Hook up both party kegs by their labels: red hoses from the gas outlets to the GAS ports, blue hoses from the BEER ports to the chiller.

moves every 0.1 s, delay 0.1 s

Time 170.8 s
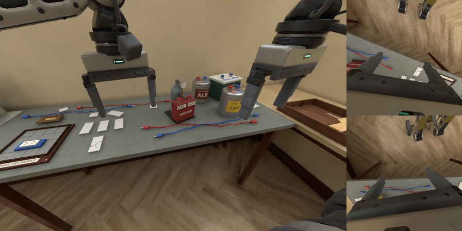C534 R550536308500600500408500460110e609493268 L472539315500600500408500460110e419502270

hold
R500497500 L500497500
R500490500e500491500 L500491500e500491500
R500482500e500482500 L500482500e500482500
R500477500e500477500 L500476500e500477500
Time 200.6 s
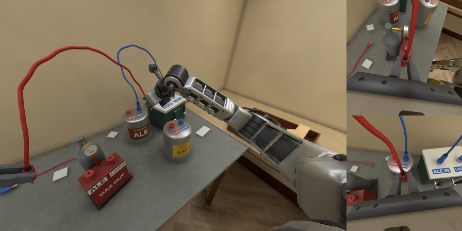C534 R469564369446565553561487578017e561561321 L417568291542573554575506434017e374532192

R452508527503508513500e476508497 L521517525510496489500e497500516
R460508525502506510500e464502498 L525517527510497488500
R471505521501504506500 L523513523509497490500
R480505514501502503500 L518511516506498493500
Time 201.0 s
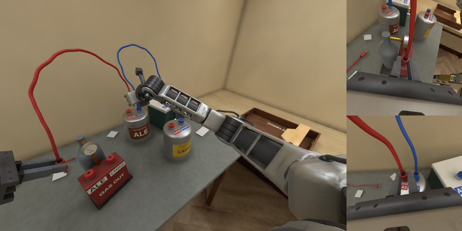C534 R448566380441552561571498570017e543563321 L425574301550557566579502438017e373532198

R491504508501501502500 L510505508503499496500
hold
L501500500
hold
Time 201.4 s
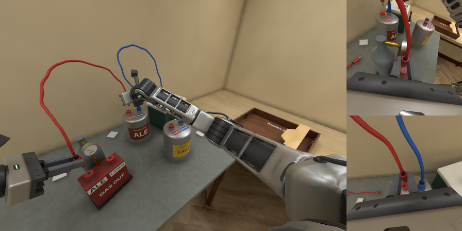C534 R443567384440550563572500569017e537564320 L430577306552550570580499440017e372533204

hold
R500500500
hold
hold
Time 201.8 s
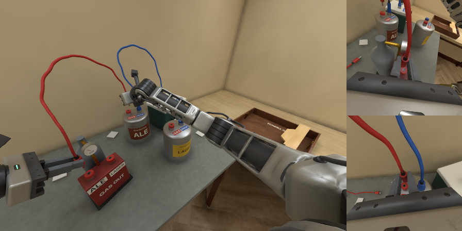C534 R443567384440550563572500569017e537564320 L430578306552550569580499440017e372533204

hold
hold
hold
hold
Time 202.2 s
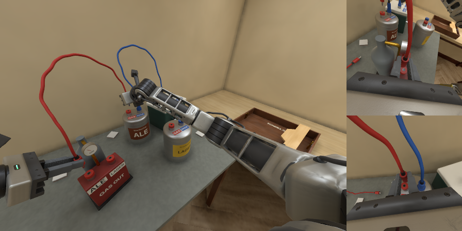C534 R443567384440550563572500569017e537564320 L430577306552550569580500440017e372533204

hold
hold
hold
hold
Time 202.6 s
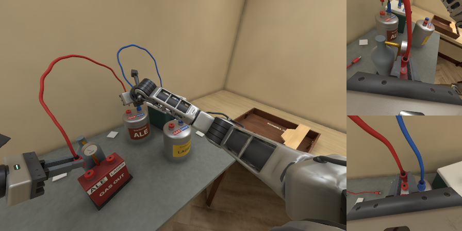C534 R443567384440550563572500569017e537564320 L430577306552550569580500440017e372533204

R497505495 L504505497501500500500
R494510492 L508510495
R494513493 L506513496
R498514498 L502513499
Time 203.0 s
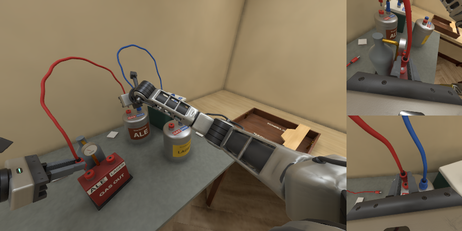C534 R442569383440550563572500569017e537565320 L431579305552549570580500440017e372533204

R500517500 L500516500
R500518500 L500518500
R500512500 L500512500
hold
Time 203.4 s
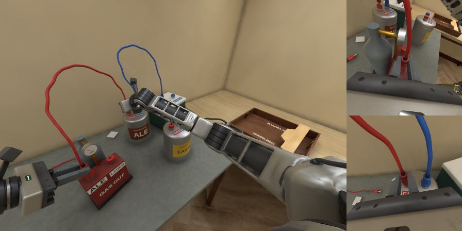C534 R441575382440549563572500569017e537568318 L432586305552548570580500440017e372535206

hold
hold
hold
hold
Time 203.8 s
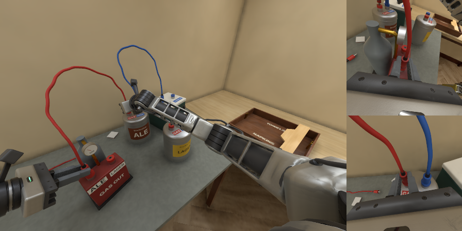C534 R441575382440548564572500569017e537568318 L432586305552548571580501440017e372535206

hold
R500514500497501497500 L500512500497500501500
R500520500495501496500 L500518500495500502500
R500529500493500494500 L499524500494500503500
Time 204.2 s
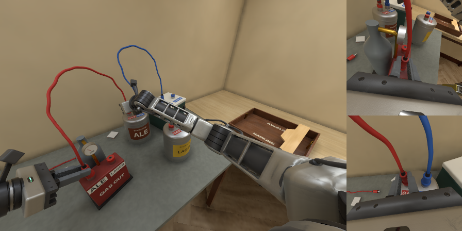C534 R441576383440549564573499568017e537569319 L432587305551548571580501441017e372535207

R500538500492500493500 L499529500493500503500
R500539500 L499528500493501503500
R500536500 L499527500
R500523500494500496500 L499519500494501501500
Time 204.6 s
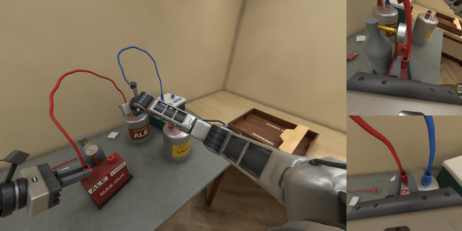C534 R440578384441549564573499568017e535569319 L432588306550549571581502441017e371535209

R500511500496500498500 L499511500495501500500
R500502500497500499500 L499503500497501500500
R500495500499500500500 L499497500499501499500
R500494500 L500496500
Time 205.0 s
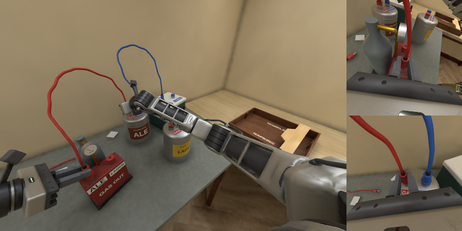C534 R441577382441550563573500569017e537568318 L432587304551549570580501441017e372535206

L500495500
hold
hold
R500493499501500501500
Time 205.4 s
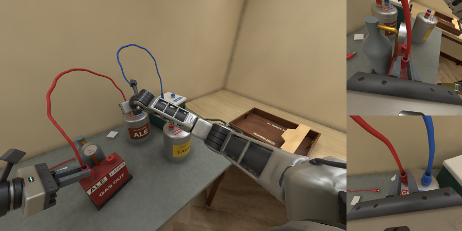C534 R441577382441551563573500569017e537568318 L433587304552550569580499440017e372535206

hold
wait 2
R501498499500500500500 L501499499500500500500
hold
hold
